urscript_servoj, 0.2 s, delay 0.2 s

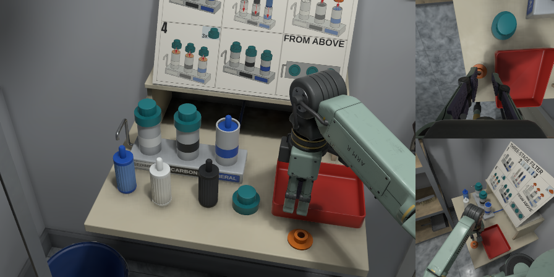R joints -103 104 62 138 60 98 132, 469 139 99, 0 0 -100, 13 -99 0, 29. Torso joints 558. Base. Camera 398 799 791, 28 -71 -65, -93 -38 1
servoj([-1.7944, 1.8067, 1.0747, 2.4001, 1.0443, 1.7144, 2.3065])
rq_move(193)
set_torso([0.558])
set_base([0.000, 0.000, 0.0000])

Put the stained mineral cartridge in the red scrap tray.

servoj([-1.5101, 1.9420, 1.0793, 2.1721, 0.9806, 1.7310, 2.2059])
